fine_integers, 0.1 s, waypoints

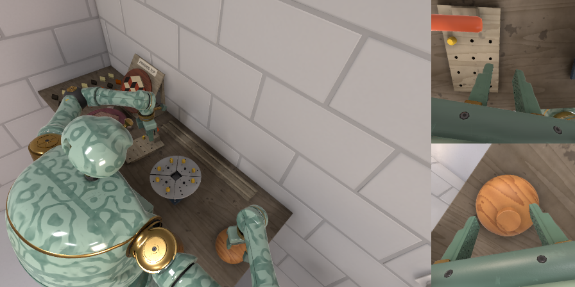R 320 -384 110, 0 0 -100, -72 69 0, 70. L 458 214 140, 0 0 -100, -41 -91 0, 29. Base. Camera -29 -420 992, 58 33 -75, 59 -80 10
31976,-38429,11021,12324,-28892,-44,7040,45846,21353,14003,30670,-6645,8,2868,0,0,0

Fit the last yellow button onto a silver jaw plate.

31980,-38429,11018,12270,-28970,-35,7040,47257,30660,10282,30708,-6711,-10,2868,-2,-57,6
